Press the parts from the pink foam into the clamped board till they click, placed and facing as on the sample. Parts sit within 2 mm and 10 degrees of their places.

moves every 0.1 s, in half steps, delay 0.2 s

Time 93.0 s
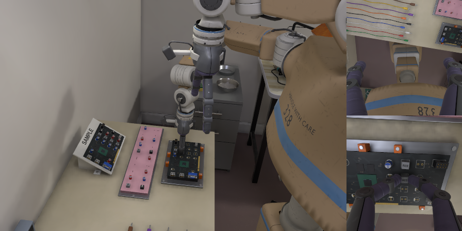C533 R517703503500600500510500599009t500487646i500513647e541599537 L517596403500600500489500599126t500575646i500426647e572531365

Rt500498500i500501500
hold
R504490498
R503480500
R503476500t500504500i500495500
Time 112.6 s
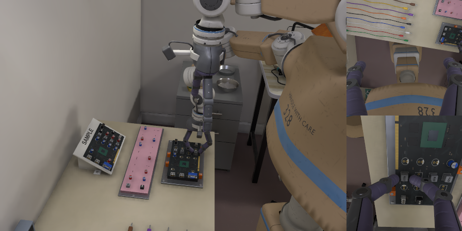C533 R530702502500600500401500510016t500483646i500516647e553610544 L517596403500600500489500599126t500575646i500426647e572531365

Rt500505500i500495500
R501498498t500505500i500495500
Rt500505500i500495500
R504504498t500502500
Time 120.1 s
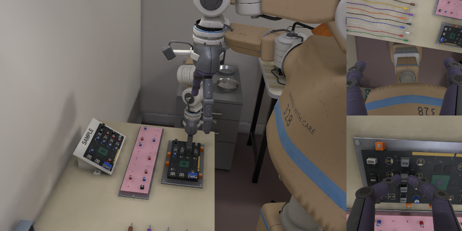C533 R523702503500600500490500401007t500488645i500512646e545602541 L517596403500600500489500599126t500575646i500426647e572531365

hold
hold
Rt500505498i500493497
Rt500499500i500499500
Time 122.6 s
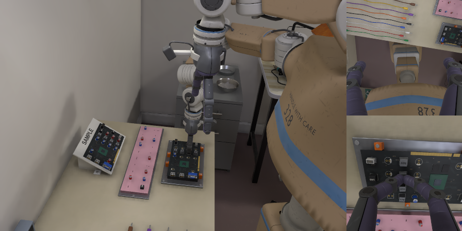C533 R523702502500600500490500401000t500492646i500505645e546602541 L517596403500600500489500599126t500575646i500426647e572531365

R503516502
hold
R503504502t500513494i500481491
R503484502t500503497i500494497
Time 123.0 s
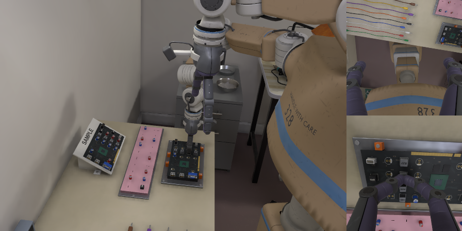C533 R523702502500600500490500401000t500493645i500505644e546602541 L517596403500600500489500599126t500575646i500426647e571531366

R494472491500490500500t500492500i500508501
R479472472500474500500t500488501i500514502
R459482444500452500500e445492453
R440490424502432501500t500494501e426492429
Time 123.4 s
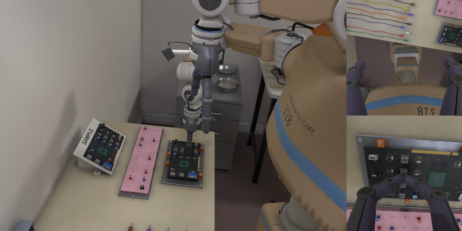C533 R522699501500600499495499400001t500489645i500507645e546601541 L517596404500600500489500599126t500575646i500426647e571531366

R425494410502418501500
R423496409500414500500
R423496409500412500500
R422496408499412502500
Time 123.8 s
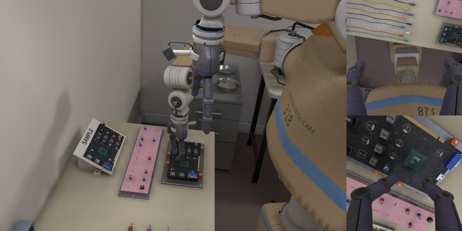C533 R509698486500600500543500410021t500481646i500518647e532600528 L517596403500600500489500599126t500575646i500426647e572531365

R423498406499410502500
R426504409499414502500
R431508415500420503500
R445514436500438503500
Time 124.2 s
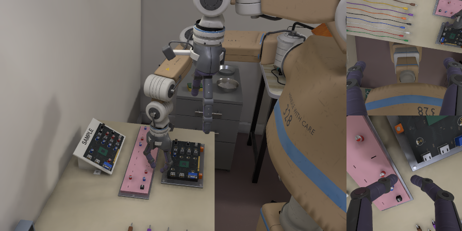C533 R493698467501600500588499452021t500481646i500518647e521599507 L517596403500600500489500599126t500575646i500426647e572531365

R466514459500460503500
R486508482500482503500
hold
hold
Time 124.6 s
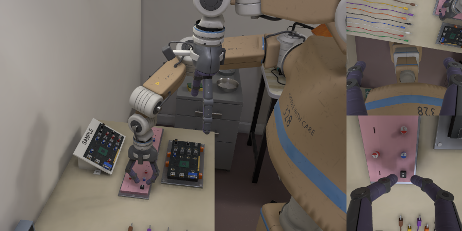C533 R483701455501600500599499489021t500481646i500518647e518601486 L517596403500600500489500599126t500575646i500426647e572531366

hold
R503496500500500500500
R503498500
R504508501
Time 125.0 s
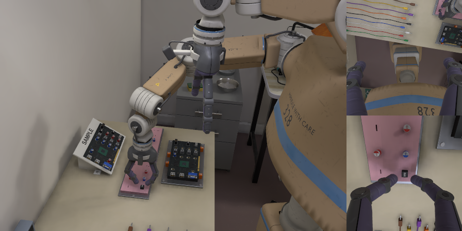C533 R482701455500600500599500490021t500481646i500518647e518602485 L517596403500600500489500599126t500575646i500426647e572531366

R504520501
R503520500
R503514500
hold
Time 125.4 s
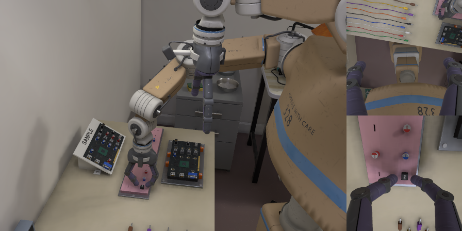C533 R482704456500600500599500490021t500481646i500518647e518603484 L517596403500600500489500599126t500575646i500426647e572531366

R504500498
Rt500505500i500495500
hold
Rt500505500i500495500
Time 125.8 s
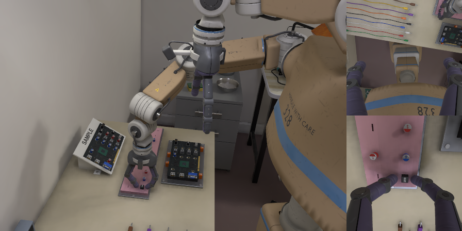C533 R482706456500600500599500490021t500481646i500518647e518605484 L517596403500600500489500599126t500575646i500426647e572531366

Rt500505500i500495500
Rt500505500i500495500
Rt500501500i500499500
Rt500503498i500494497
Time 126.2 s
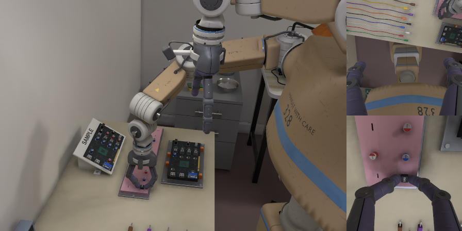C533 R482706455500600500599500490010t500487646i500514647e518605484 L517596403500600500489500599126t500575646i500426647e572531366

Rt500506497i500489495
R503494500t500509496i500485494
R503476500
R505458504
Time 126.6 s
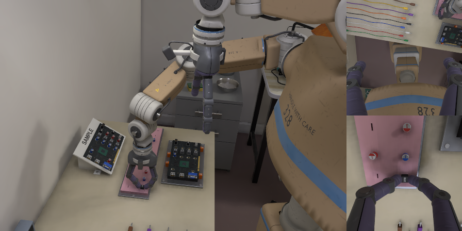C533 R482706455500600500599500490008t500488646i500513646e518605484 L517596403500600500489500599126t500575646i500426647e572531366

R513456520e497462533
R527466543t500509496
R543480573
R552488594
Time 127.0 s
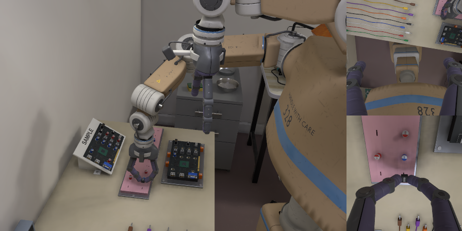C533 R483700457500600500599500490007t500488646i500512646e517600488 L517596403500600500489500599126t500575646i500426647e572531366

R559496605
R559498605
R558498602
R558496602
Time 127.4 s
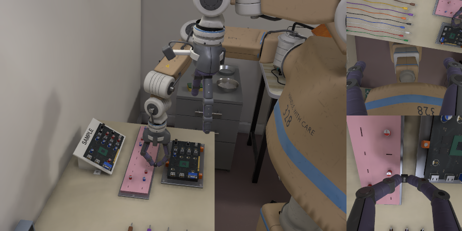C533 R494698478499600500599500490007t500488646i500512646e521596509 L517596403500600500489500599126t500575646i500426647e572531366

R558498602
R557498601
R547500583
R535502559
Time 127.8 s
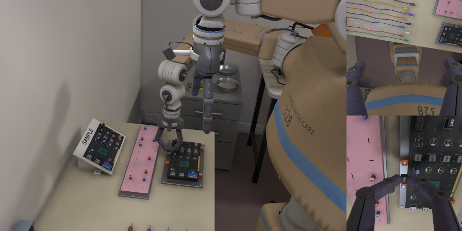C533 R505698499500600500599500490007t500488646i500512646e532594529 L517596403500600500489500599126t500575646i500426647e572531365

R520510530
R507514510
R501514498
R500508497
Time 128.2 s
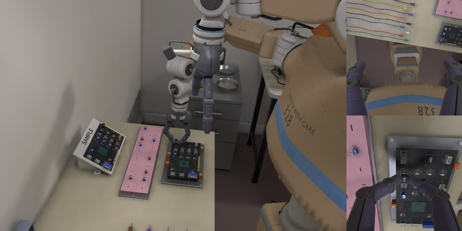C533 R511700510500600500599500490007t500488646i500512646e542595539 L517596403500600500489500599126t500575646i500426647e572531365

R501504498
hold
R504500498
hold
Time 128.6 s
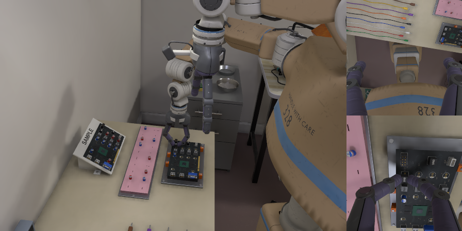C533 R511702510500600500599500490007t500488646i500512646e541596538 L517596403500600500489500599126t500575646i500426647e572531365

hold
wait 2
R501498498
R501502498
R501504498
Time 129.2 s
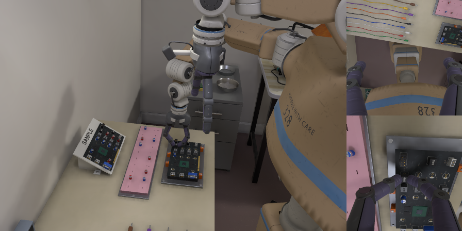C533 R511702510500600500599500490007t500488646i500512646e541596538 L517596403500600500489500599126t500575646i500426647e572531365

hold
hold
hold
Rt500504498i500493497
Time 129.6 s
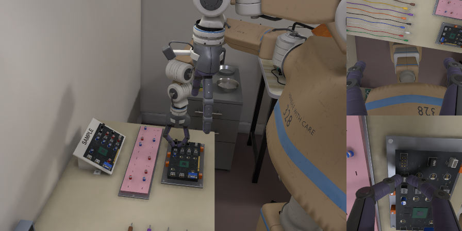C533 R511703510500600500599500490007t500488646i500512646e541597537 L517596403500600500489500599126t500575646i500426647e572531365

Rt500501500i500499500
Rt500498500i500502500
Rt500496500i500503500
hold
Rt500498500
Ri500501500
Rt500499500
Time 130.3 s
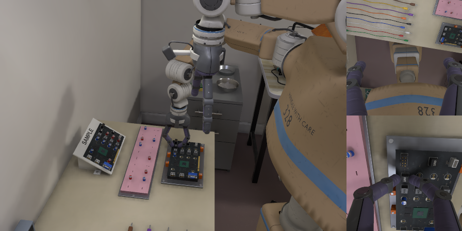C533 R511703510500600500599500490014t500485646i500515647e541597537 L517596403500600500489500599126t500575646i500426647e572531365

R503490500
R503480500
R504476498t500504500i500495500
hold
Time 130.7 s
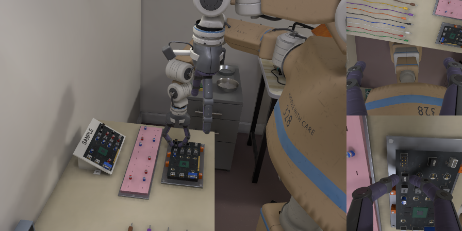C533 R511702510500600500599500490016t500483646i500516647e541597538 L517596403500600500489500599126t500575646i500426647e572531365

R502492497t500504500i500495500
Rt500504500i500495500
Rt500504500i500495500
R501498498t500504500i500495500
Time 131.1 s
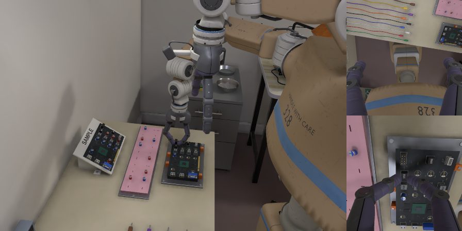C533 R511700510500600500599500490007t500488646i500511647e542595538 L517596403500600500489500599126t500575646i500426647e572531365

R503504500t500504500i500495500
R504510498t500504501
R504514498t500504499i500493497
R501518498t500505498i500492497e498520496
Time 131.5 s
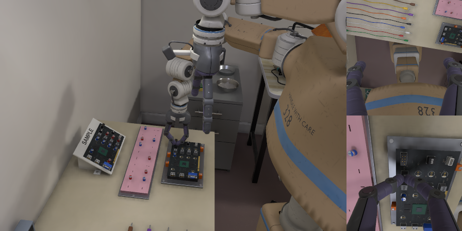C533 R511701510500600500599500490000t500492646i500506647e542596538 L517596403500600500489500599126t500575646i500426647e572531365

R498518499t500507496i500490496
R498518499t500512494i500482492
Rt500516492i500476488
Rt500516492
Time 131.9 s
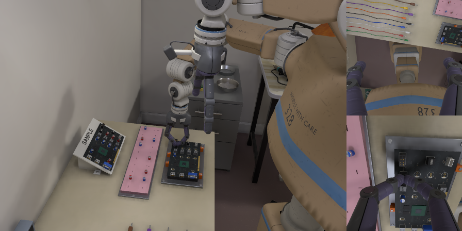C533 R512702510500600500599500490000t500493646i500505645e542597538 L517596403500600500489500599126t500575646i500426647e571531366

hold
R500504500t500513493i500479490
R500486500t500503497i500492496
R487474500t500492500i500507501
R470470500t500488501i500513502
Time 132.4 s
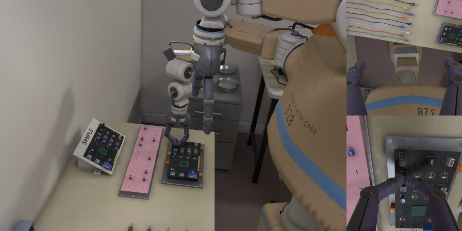C533 R511702510500600500599500490000t500494645i500505645e542597538 L517596403500600500489500599126t500575646i500426647e571531366

R443480502i500512502
R414490505
R394498508
R392502511
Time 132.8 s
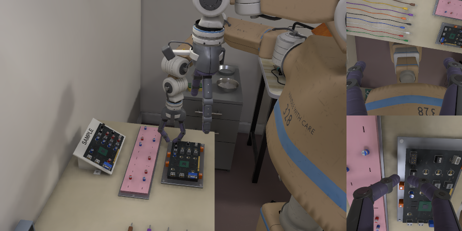C533 R505698511500600500599500490014t500483646i500514646e540596536 L517596403500600500489500599126t500575646i500426647e572531365

R401508508
R425514506
R455514503
R479506502
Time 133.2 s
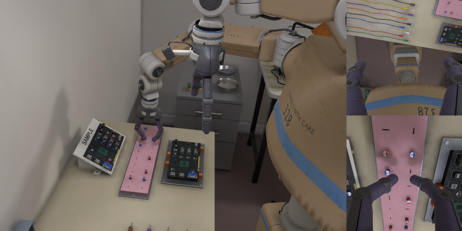C533 R483699513501600499599499490019t500482646i500517647e528599521 L517596403500600500489500599126t500575646i500426647e572531365

R497498500
hold
hold
R504506498
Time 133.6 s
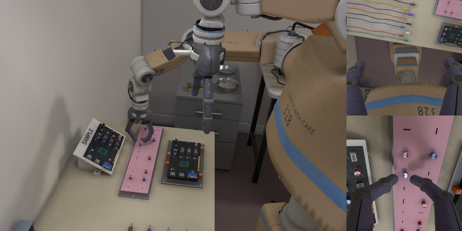C533 R476701513501600500599499490019t500482646i500517647e524603513 L517596403500600500489500599126t500575646i500426647e572531365

R504516498
R504516498
R504510498
R504504498
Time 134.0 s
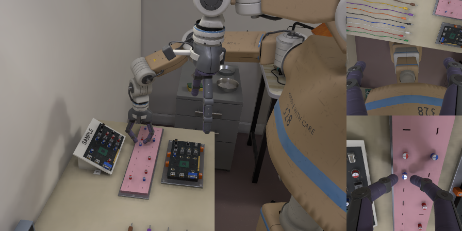C533 R476703513500600500599500490019t500482646i500517647e524604512 L517596403500600500489500599126t500575646i500426647e572531365

hold
hold
Rt500506500i500495500
hold
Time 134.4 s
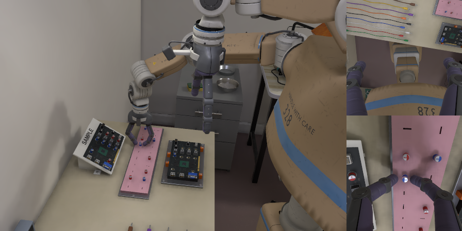C533 R476705513500600500599500490019t500482646i500517647e524606511 L517596403500600500489500599126t500575646i500426647e572531365

Rt500506500i500495500
Rt500506500i500494500
Rt500506500i500494500
Rt500502499i500496498
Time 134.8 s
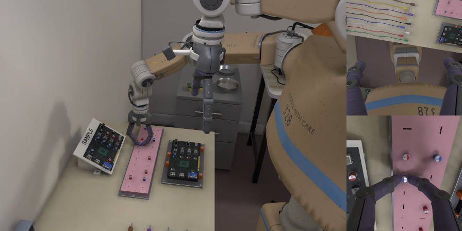C533 R476705513500600500599500490009t500488646i500513647e524605511 L517596403500600500489500599126t500575646i500426647e572531365

Rt500504497i500491495
Rt500505497i500489495
R504494498t500507497
R504476498
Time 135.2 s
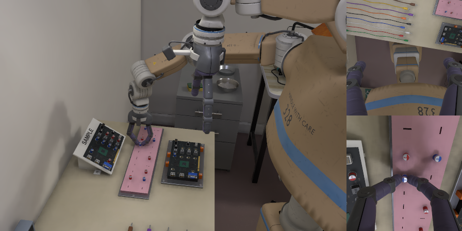C533 R476705513500600500599500490006t500489646i500511646e524605511 L517596403500600500489500599126t500575646i500426647e572531365

R506458495
R522456481
R538468463
R557482441
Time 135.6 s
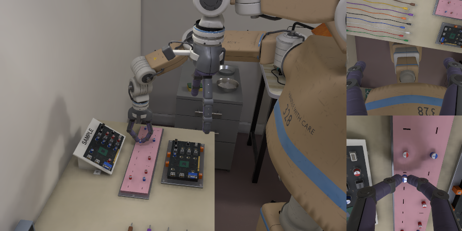C533 R476700513500600500599500490006t500489646i500511647e524603514 L517596403500600500489500599126t500575646i500426647e572531365

R570492425e513486525
R577496415
R581498413
R582496412
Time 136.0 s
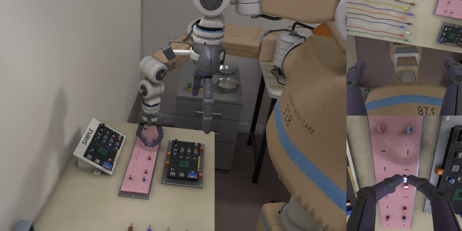C533 R488698501499600500599501490006t500489646i500511647e528598522 L517596403500600500489500599126t500575646i500426647e572531365

R578498416
R565498431
R550500447
R526508472
